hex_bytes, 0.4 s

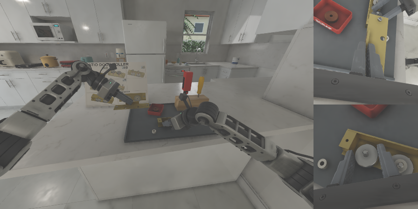R 57 315 409, -49 63 60, 77 0 64, 39. L -122 210 423, 76 64 10, 13 0 -99, 4. Base. Camera 349, 0 47 88, 100 0 0

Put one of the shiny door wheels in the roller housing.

7FA7FF804800800800827800800800800800800FFF800800800
